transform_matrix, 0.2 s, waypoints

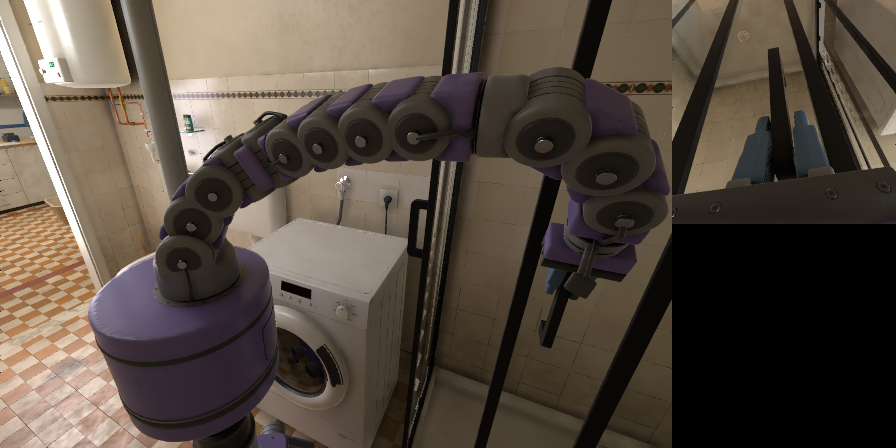R 680 -195 1146, 24 36 -90, -82 57 1, 22. Base. Camera 263 -575 1452, 9 91 -40, 99 -11 -2
matrix: -0.515 -0.822 0.242 0.680 -0.738 0.569 0.363 -0.195 -0.436 0.008 -0.900 1.146; gripper: 0.022
base: 0.000 0.000 0.000

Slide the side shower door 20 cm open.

matrix: -0.516 -0.819 0.251 0.695 -0.736 0.574 0.359 -0.205 -0.438 0.000 -0.899 1.145; gripper: 0.000
